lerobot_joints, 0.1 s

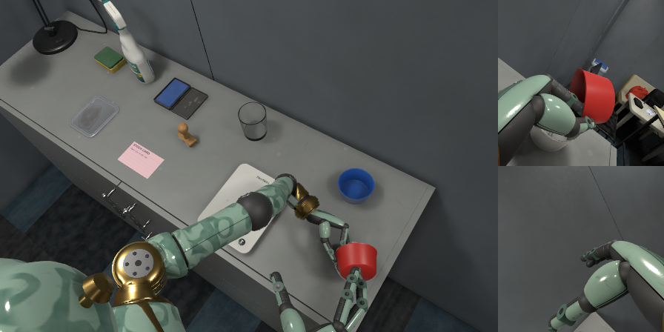R joints 145 28 81 131 43 51 4, 340 91 492, 21 96 -19, 98 -19 11, 81, tips 13 -10 103, 18 89 104, 3 90 105. L joints 76 23 -27 50 112 -96 -61, 432 228 101, -9 -96 -26, -99 7 10, 0, tips 12 -31 105, 17 -42 105, 4 -44 105. Torso joints 772. Camera 299 -46 1016, -2 52 -86, 98 -16 -12
{"right_j1.pos": 144.9, "right_j2.pos": 28.1, "right_j3.pos": 80.6, "right_j4.pos": 131.0, "right_j5.pos": 43.2, "right_j6.pos": 51.0, "right_j7.pos": 3.6, "right_grip.pos": 100, "right_thumb_x.pos": 12.6, "right_thumb_y.pos": -10.3, "right_thumb_z.pos": 103.3, "right_index_x.pos": 17.8, "right_index_y.pos": 89.0, "right_index_z.pos": 104.3, "right_middle_x.pos": 3.4, "right_middle_y.pos": 89.6, "right_middle_z.pos": 105.3, "left_j1.pos": 76.4, "left_j2.pos": 22.8, "left_j3.pos": -27.2, "left_j4.pos": 50.2, "left_j5.pos": 111.9, "left_j6.pos": -96.3, "left_j7.pos": -61.4, "left_grip.pos": 0, "left_thumb_x.pos": 12.4, "left_thumb_y.pos": -30.7, "left_thumb_z.pos": 104.5, "left_index_x.pos": 17.0, "left_index_y.pos": -41.6, "left_index_z.pos": 105.2, "left_middle_x.pos": 3.6, "left_middle_y.pos": -44.3, "left_middle_z.pos": 105.0, "t1.pos": 772.2}

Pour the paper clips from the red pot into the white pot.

{"right_j1.pos": 144.9, "right_j2.pos": 28.1, "right_j3.pos": 80.5, "right_j4.pos": 131.0, "right_j5.pos": 43.2, "right_j6.pos": 51.0, "right_j7.pos": 3.6, "right_grip.pos": 100, "right_thumb_x.pos": 12.6, "right_thumb_y.pos": -10.3, "right_thumb_z.pos": 103.3, "right_index_x.pos": 17.8, "right_index_y.pos": 89.0, "right_index_z.pos": 104.3, "right_middle_x.pos": 3.4, "right_middle_y.pos": 89.6, "right_middle_z.pos": 105.3, "left_j1.pos": 72.6, "left_j2.pos": 24.7, "left_j3.pos": -23.1, "left_j4.pos": 46.7, "left_j5.pos": 113.8, "left_j6.pos": -96.9, "left_j7.pos": -57.1, "left_grip.pos": 0, "left_thumb_x.pos": 14.1, "left_thumb_y.pos": -45.4, "left_thumb_z.pos": 99.5, "left_index_x.pos": 17.0, "left_index_y.pos": -35.1, "left_index_z.pos": 102.7, "left_middle_x.pos": 3.6, "left_middle_y.pos": -39.4, "left_middle_z.pos": 102.6, "t1.pos": 772.2}
